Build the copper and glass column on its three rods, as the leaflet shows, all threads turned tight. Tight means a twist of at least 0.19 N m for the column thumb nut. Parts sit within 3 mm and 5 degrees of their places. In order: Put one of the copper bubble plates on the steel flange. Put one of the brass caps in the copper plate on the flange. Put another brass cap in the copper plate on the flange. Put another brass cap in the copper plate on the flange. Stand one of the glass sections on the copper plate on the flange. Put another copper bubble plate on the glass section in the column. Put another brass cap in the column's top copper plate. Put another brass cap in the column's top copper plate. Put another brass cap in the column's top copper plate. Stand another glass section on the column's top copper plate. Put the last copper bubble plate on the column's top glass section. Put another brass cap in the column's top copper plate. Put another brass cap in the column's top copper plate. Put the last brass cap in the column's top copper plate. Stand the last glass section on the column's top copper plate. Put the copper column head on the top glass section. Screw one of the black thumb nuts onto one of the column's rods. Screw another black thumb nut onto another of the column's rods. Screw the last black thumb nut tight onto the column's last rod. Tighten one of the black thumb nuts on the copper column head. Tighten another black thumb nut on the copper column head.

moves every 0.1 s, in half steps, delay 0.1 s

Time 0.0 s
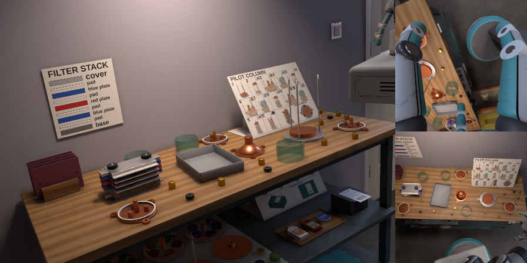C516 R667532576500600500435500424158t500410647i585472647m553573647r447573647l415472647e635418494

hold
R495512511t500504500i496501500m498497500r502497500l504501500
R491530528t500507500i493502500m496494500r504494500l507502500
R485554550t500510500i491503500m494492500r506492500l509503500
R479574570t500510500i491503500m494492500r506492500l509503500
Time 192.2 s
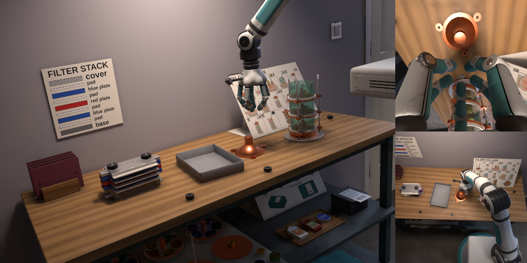C516 R541585601501600500556500583030t500475644i521493643m514519643r487518643l479493643e605456559

R479548489499498502500m502503502r497504502
R498524496l496499502
R503508499i502499501
hold
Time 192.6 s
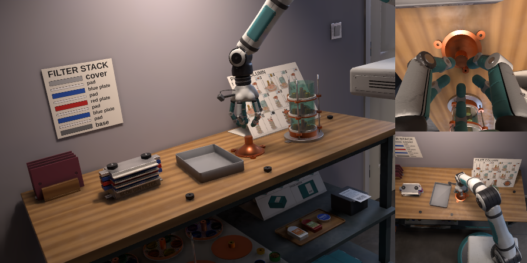C516 R534596598501600500555500584042t500471646i528491646m517524646r483523646l472491646e598464560

hold
R501516498
R503536499
R503550499
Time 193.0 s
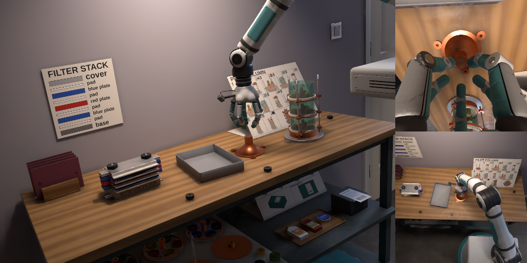C516 R534598598500600500555500584043t500470646i529491647m517524646r483524647l471491647e598465560

R503552499
R503544499
R503532499
R503518499
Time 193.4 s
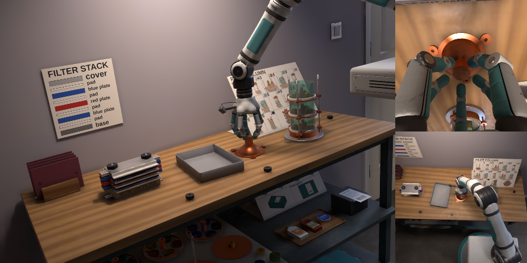C516 R534609598501600500555500584043t500470646i529491647m517524646r483524647l471491647e594471563

hold
hold
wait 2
Rt500501500i498500500m500499500r501499500l502501500
Rt500504500i495502500m498496500r503496500l506502500
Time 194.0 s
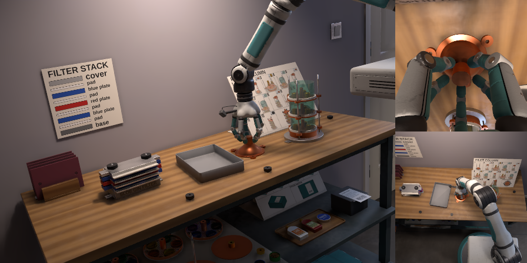C516 R534611598500600500555500584043t500470646i529491647m517524646r483524647l471491647e593473563

Rt500508500i492503500m495494500r505493500l509503500
Rt500510500i495502500m494492500r503496500l506502499
Rt500504500i495502500m497496500r503496500l506502499
Rt500499500i497501500l502500500
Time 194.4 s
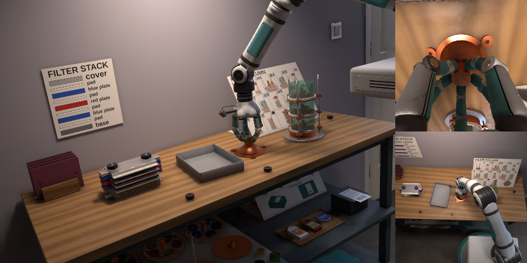C516 R534611598500600500555500584029t500478647i522493647m513518647r486519647l478493647e593473563

Rt500510495i485505492m491487492r510487492l516505492
Rt500521488i473509481m483476481r517477481l528509481
Rt500525484i467511475m480472475r520472475l534511474
Rt500523485i469510477m481473477r519474477l532510476
hold
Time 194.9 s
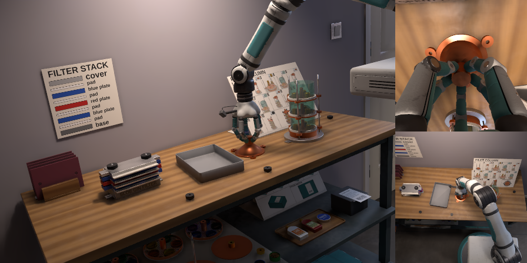C516 R534611598500600500555500584025t500480645i520494646m512517646r488516646l481494646e593473563

Rt500523485i468510476m480473476r519473476l533510475
Rt500524484i467510475m480472474r520472475
hold
Rl534511474
R501494498
R501492498
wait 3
R504470500
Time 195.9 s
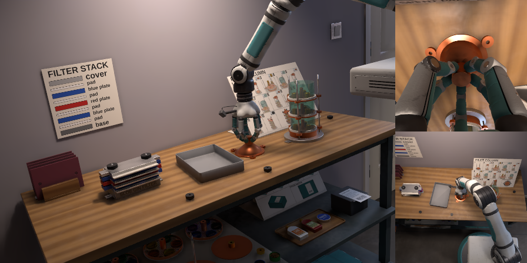C516 R534611598500600500555500584024t500480645i520494646m512517646r488516646l481494646e593473563

R506444502
R509418504502502501500
R517400506500504500500
R527392510500506500500
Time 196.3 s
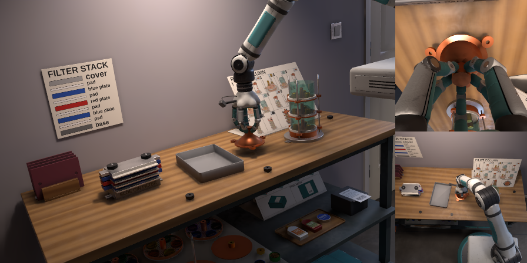C516 R535599599500600500555500583024t500480645i520494646m512517646r488516646l481494646e597467561

R533394515500508500500
R538398515500510500500
R538398515500510500500
R540398516500510500500
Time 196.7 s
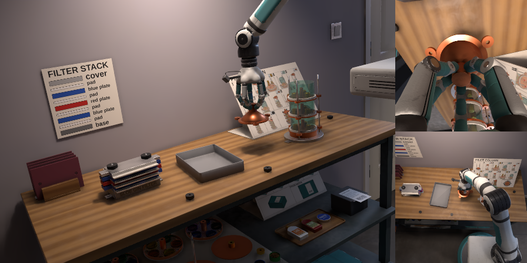C516 R542578602500600500560500580024t500480645i520494646m512517646r488516646l481494646e607453558

R540396516498510499500
R540396516498510499500
R541398517500510500500
R551400521500514500500
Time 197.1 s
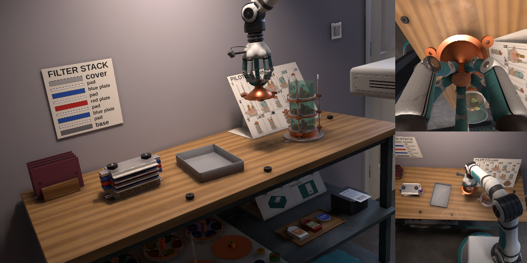C516 R550556605500600500566500575024t500480645i520494646m512517646r488516646l481494646e619443553

R565404528501516498500
R581418536501520498500
R596436543498524499500
R607460548498528499500
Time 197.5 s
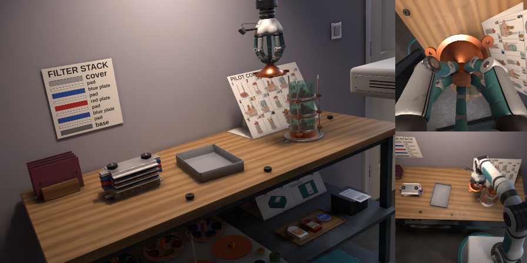C516 R564538612500600500576500566024t500480645i520494646m512517646r488516646l481494646e632435549

R612480548500530500500
R607492545501528498500
R595498540501524498500
R567510529501516498500i466509475m480471474
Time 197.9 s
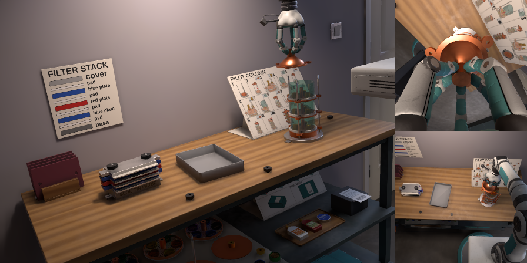C516 R587535622500600500588500548024t500480645i520494646m512517646r488516646l481494646e642432547

R538518515500510500500
R514514504
hold
hold
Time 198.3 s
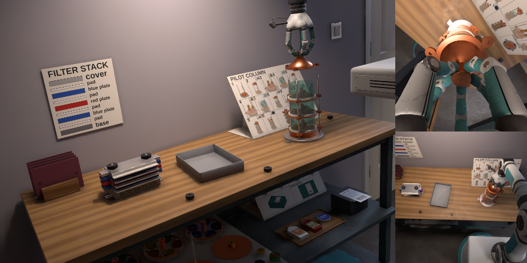C516 R594539625500600500591500542024t500480645i520494646m512517646r488516646l481494646e644432548

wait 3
R503496499
hold
R504496498
hold
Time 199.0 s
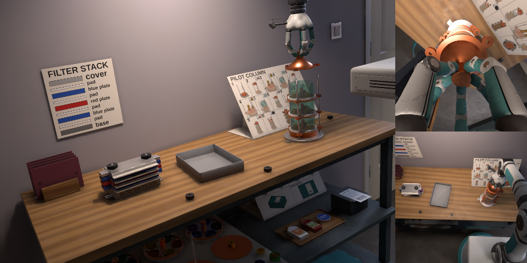C516 R594539625500600500590500543024t500480645i520494646m512517646r488516646l481494646e644432548

hold
Rr519471475l534510474
R504504500
R504522500500498500500
R504532500
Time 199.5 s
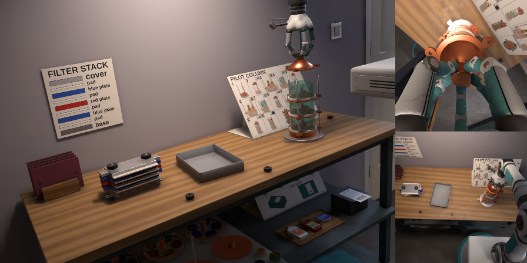C516 R594541625500600500590500543024t500480645i520494646m512517646r488516646l481494646e644432549

R503528499
R503518499502500501500
R504510498
R504508498
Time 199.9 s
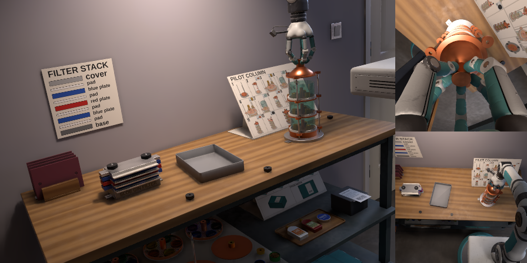C516 R594547625500600500590500543024t500480645i520494646m512517646r488516646l481494646e642433551

R503508499
R503506499
hold
hold
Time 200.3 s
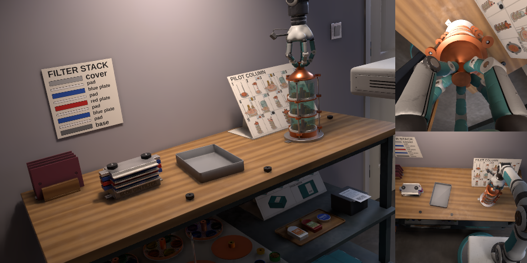C516 R594550625500600500590500543024t500480645i520494646m512517646r488516646l481494646e642434552

hold
R503502499
R503512499
R503518499
R503514499
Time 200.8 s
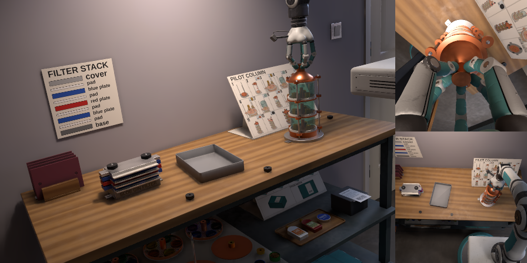C516 R594552625500600500590500543024t500480645i520494646m512517646r488516646l481494646e641434553

R504506498
hold
hold
hold
